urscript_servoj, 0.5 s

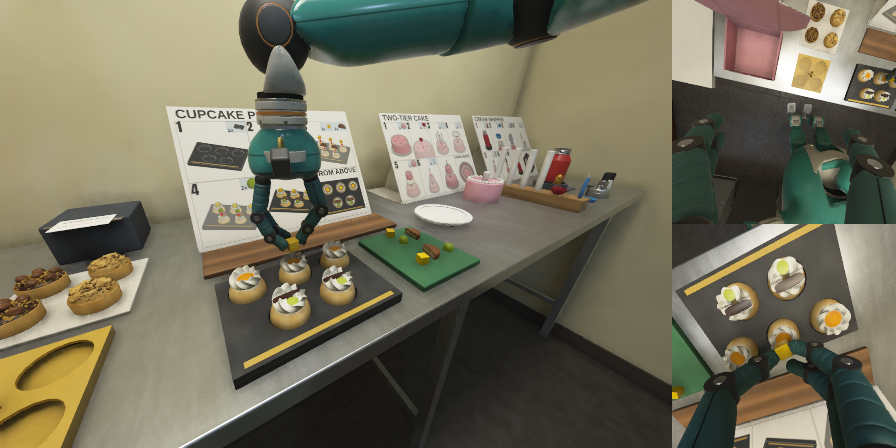R joints 87 64 -76 108 89 -80 1, 450 -196 82, 1 1 -100, 47 88 1, 8, tips 0 -13 146, 12 13 147, -12 9 146. L joints 118 73 -60 101 -58 115 -25, 382 215 412, -1 -1 -100, 0 -100 1, 126, tips 0 75 145, 12 -74 147, -12 -74 147. Torso joints 469. Base. Head -39 24. Camera 179 -59 233, 71 -58 -41, -63 -77 0
servoj([1.5141, 1.1200, -1.3350, 1.8910, 1.5503, -1.3990, 0.0193]) # right
rq_move(239) # right
set_thumb([0.000, -0.013, 0.146]) # right
set_index([0.012, 0.013, 0.147]) # right
set_middle([-0.012, 0.009, 0.146]) # right
servoj([2.0512, 1.2710, -1.0418, 1.7603, -1.0194, 2.0052, -0.4445]) # left
rq_move(0) # left
set_thumb([0.000, 0.075, 0.145]) # left
set_index([0.012, -0.074, 0.147]) # left
set_middle([-0.012, -0.074, 0.147]) # left
set_torso([0.469])
set_base([0.000, 0.000, 0.0000])
set_head([-0.6869, 0.4198])

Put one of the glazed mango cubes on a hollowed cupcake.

servoj([1.4932, 1.1045, -1.3438, 1.8728, 1.5378, -1.3878, 0.0117]) # right
rq_move(255) # right
set_thumb([0.000, -0.009, 0.145]) # right
set_index([0.012, 0.008, 0.146]) # right
set_middle([-0.012, 0.008, 0.146]) # right
